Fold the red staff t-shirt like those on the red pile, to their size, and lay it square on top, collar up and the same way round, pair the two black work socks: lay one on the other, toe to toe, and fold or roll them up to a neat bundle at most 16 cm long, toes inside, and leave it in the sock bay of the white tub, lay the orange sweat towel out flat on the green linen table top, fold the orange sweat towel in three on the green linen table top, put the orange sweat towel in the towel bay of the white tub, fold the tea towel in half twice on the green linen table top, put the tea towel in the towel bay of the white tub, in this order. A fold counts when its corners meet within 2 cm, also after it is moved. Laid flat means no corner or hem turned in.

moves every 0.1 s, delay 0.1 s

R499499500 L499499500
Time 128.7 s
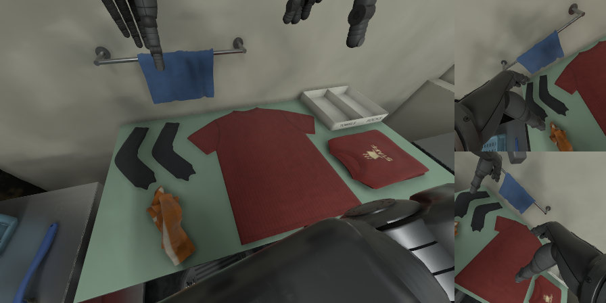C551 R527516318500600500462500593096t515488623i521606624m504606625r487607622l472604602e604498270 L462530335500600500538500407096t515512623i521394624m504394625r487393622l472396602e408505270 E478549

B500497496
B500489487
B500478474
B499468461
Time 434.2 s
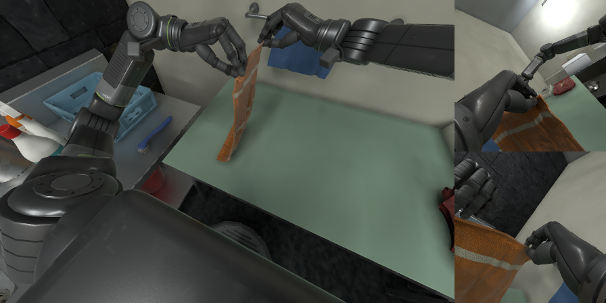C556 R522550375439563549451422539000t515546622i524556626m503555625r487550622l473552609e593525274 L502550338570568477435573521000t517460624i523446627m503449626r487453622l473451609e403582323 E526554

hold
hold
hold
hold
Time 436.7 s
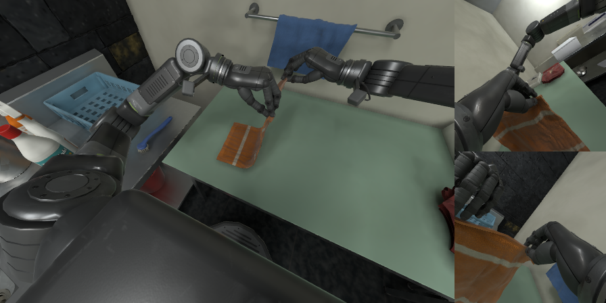C556 R544573365444571543443430543000t515546622i524556626m503555625r487550622l473552609e604529267 L523573328555581482423558525000t517460625i523446627m503449626r487453622l473451609e414586328 E526554

R526526486497499497500e514516490 L528526485503500506500
R526526487497499496500e512514491 L527526485503500506500e522503507
R526527487497499497500e512516490 L527527485503500507500
R526524487498499497500e511515492 L527525486502499506500
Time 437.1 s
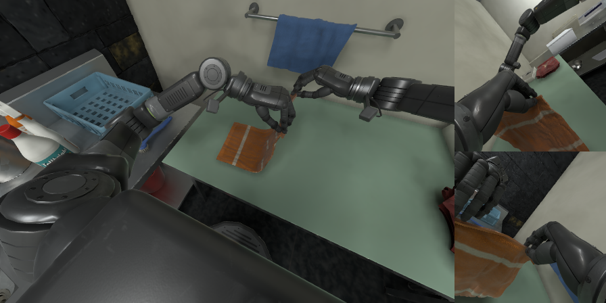C556 R554583360447575540440434545000t515546622i524556626m503555625r487550622l473552609e610535263 L534583323548586484418551527000t517460625i523446627m503450626r487453622l473451609e423587331 E526554

R526526487498499497500e509515493 L527526486502499506500
R525525487498499496500e509516492 L527526486502500506500
R525526487497500496500e509516492 L527527486503500507500
R525526488497500497500 L526527486503500507500
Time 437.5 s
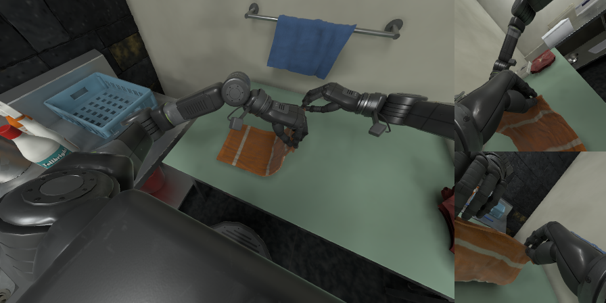C556 R564594355450578537437438546000t515546622i524556626m503555625r487550622l473552609e614541259 L544594318541590487414543528000t517460625i523446627m503450626r487453622l473451609e432589333 E526554

R525528487497499497500 L526528486503500507500
R525526488498499496500e506516493 L526526487502500507500
R524526488498499496500 L526527486502500507500
R524527488498499496500 L526527486502499507500
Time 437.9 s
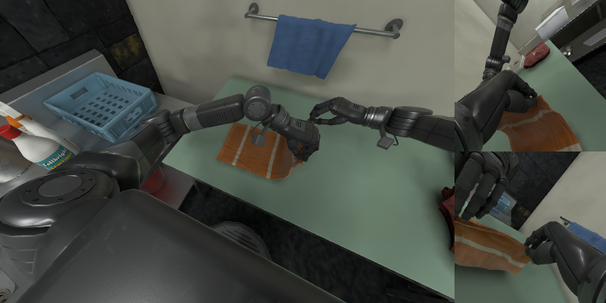C556 R574605351453582534434442547000t515546622i524556626m503555625r487550622l473552609e616546256 L554605313532594489411534530000t517460625i523446627m503450626r487453622l473451609e444592333 E526554

R524526488497499496500 L526527486503499507500
R524526488497499496500e502516497 L525527487503500507500
R524526488497499497500e502519496 L525527487503500507500
R524526487498500497500 L526527486502500507500
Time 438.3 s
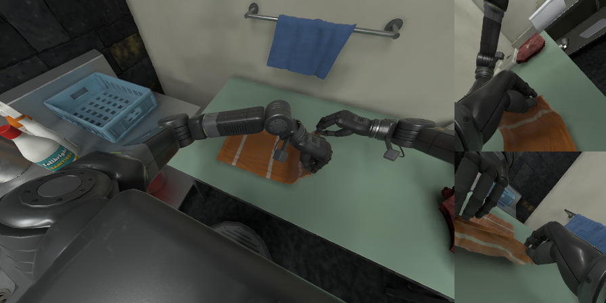C556 R583616346457585530430447548000t515546622i524556626m503555625r487550622l473552609e618552255 L563615309523597493408524531000t517460625i523446627m503450626r487453622l473451609e456594331 E526554

R524526487498500496500 L527527486502500507500
R525525488498499496500 L526526486503500507500
R525524488497499496500 L526526486503500507500
R525524488497499495500e498517501 L527526486503499507500
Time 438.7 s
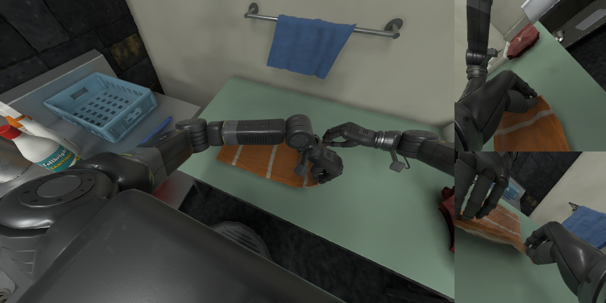C556 R593626341460587528428452549000t515546622i524556626m503555625r487550622l473552609e618558254 L573626304514599495406515532000t517460625i523446627m503450626r487453622l473451609e469595328 E526554

R525523487497499495500e497515501 L528525486502499507500
R524522487496499495500e496516502 L526523485502500506500e536490487
R522519489497500495500e495513504 L524520487502500506500e534482491
R516514492498500496500 L517515491502500504500e526482494
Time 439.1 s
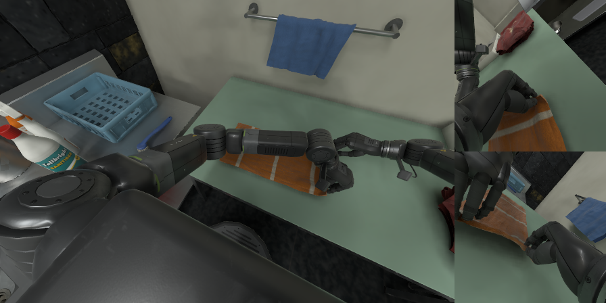C556 R602635337464590524425457550000t515546622i524556626m503555625r487550622l473552609e617564254 L583635300505600498405506531000t517460625i523446627m503450626r487453622l473451609e483594322 E526554

R509508495 L511509494502500503500e518488495
R503502497499500499500 Le509494497
R500500499 L501500498
hold
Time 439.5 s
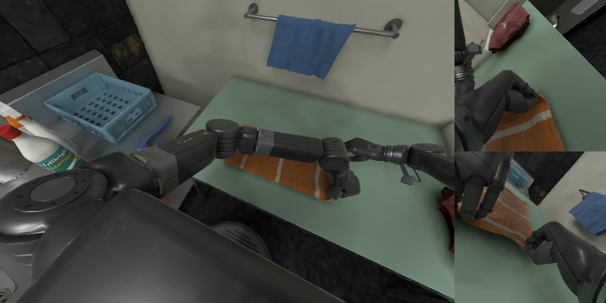C556 R609641334468592522423462551000t515546622i524556626m503555625r487550622l473552609e616567254 L589641296500600501405499532000t517460625i523446627m503450626r487453622l473451609e490589320 E526554

hold
R499499499
hold
L499500499
R500499500500500499500 Le502496502
